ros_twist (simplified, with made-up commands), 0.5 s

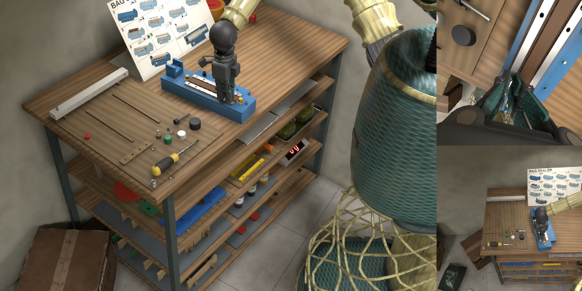R 552 -326 81, -5 2 -100, -45 -89 0, 7. Base. Camera 601 1130 1276, -1 -71 -70, -100 1 0

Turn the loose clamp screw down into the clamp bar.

twist: {linear: {x: 0.014, y: 0.007, z: 0.000}, angular: {x: 0.00, y: 0.00, z: -1.97}}
gripper: {position: 0.000}
cmd_vel: {linear: {x: 0.000, y: 0.000}, angular: {z: 0.000}}
